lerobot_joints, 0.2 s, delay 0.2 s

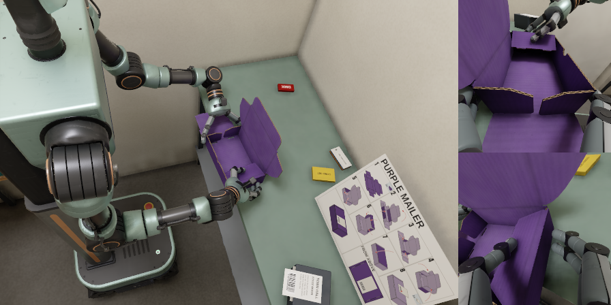R joints -10 0 99 40 -50 58, 511 -121 55, 64 50 -59, 40 -87 -30, 53, tips 0 -36 145, 12 34 147, -12 34 146. L joints 17 6 56 74 -86 -13, 486 72 40, 1 -93 -38, -100 -3 6, 126, tips 0 87 138, 12 -86 139, -12 -86 139. Torso joints 817. Base. Camera 192 -572 1136, 23 45 -86, 95 -29 10
{"right_j1.pos": -9.8, "right_j2.pos": -0.1, "right_j3.pos": 99.5, "right_j4.pos": 40.2, "right_j5.pos": -50.2, "right_j6.pos": 58.3, "right_grip.pos": 42, "right_thumb_x.pos": 0.0, "right_thumb_y.pos": -35.8, "right_thumb_z.pos": 145.3, "right_index_x.pos": 11.5, "right_index_y.pos": 34.3, "right_index_z.pos": 146.6, "right_middle_x.pos": -11.5, "right_middle_y.pos": 33.8, "right_middle_z.pos": 146.3, "left_j1.pos": 16.7, "left_j2.pos": 5.7, "left_j3.pos": 56.3, "left_j4.pos": 73.8, "left_j5.pos": -86.1, "left_j6.pos": -13.1, "left_grip.pos": 100, "left_thumb_x.pos": 0.0, "left_thumb_y.pos": 87.0, "left_thumb_z.pos": 138.3, "left_index_x.pos": 11.5, "left_index_y.pos": -85.7, "left_index_z.pos": 139.3, "left_middle_x.pos": -11.5, "left_middle_y.pos": -85.6, "left_middle_z.pos": 139.4, "t1.pos": 817.4, "forward.pos": 0.0, "left.pos": 0.0, "turn_left.pos": 0.0}

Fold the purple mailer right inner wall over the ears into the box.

{"right_j1.pos": -7.5, "right_j2.pos": 0.2, "right_j3.pos": 97.1, "right_j4.pos": 39.3, "right_j5.pos": -51.4, "right_j6.pos": 57.2, "right_grip.pos": 37, "right_thumb_x.pos": 0.0, "right_thumb_y.pos": -35.0, "right_thumb_z.pos": 145.8, "right_index_x.pos": 11.5, "right_index_y.pos": 29.2, "right_index_z.pos": 146.6, "right_middle_x.pos": -11.5, "right_middle_y.pos": 28.9, "right_middle_z.pos": 146.3, "left_j1.pos": 16.8, "left_j2.pos": 5.6, "left_j3.pos": 56.0, "left_j4.pos": 73.8, "left_j5.pos": -86.1, "left_j6.pos": -13.1, "left_grip.pos": 100, "left_thumb_x.pos": 0.0, "left_thumb_y.pos": 81.0, "left_thumb_z.pos": 142.3, "left_index_x.pos": 11.5, "left_index_y.pos": -81.7, "left_index_z.pos": 142.3, "left_middle_x.pos": -11.5, "left_middle_y.pos": -80.6, "left_middle_z.pos": 142.4, "t1.pos": 817.3, "forward.pos": 0.1, "left.pos": 0.1, "turn_left.pos": 0.0}
